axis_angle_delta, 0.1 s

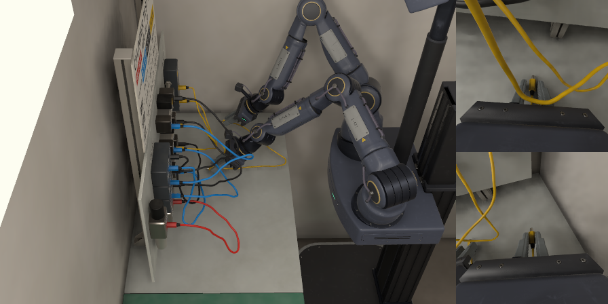R 519 -298 82, 66 -22 -71, -28 -96 4, 13. L 569 -125 20, 73 0 -68, 0 -100 0, 24. Base. Camera 554 1254 1466, -2 -71 -71, -100 2 0

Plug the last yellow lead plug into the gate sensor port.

right position: 0.0 0.0 0.0; gripper: 0.0
left position: 0.2 -0.1 -0.3; rotation: -0.45 -0.40 -0.80 0.2
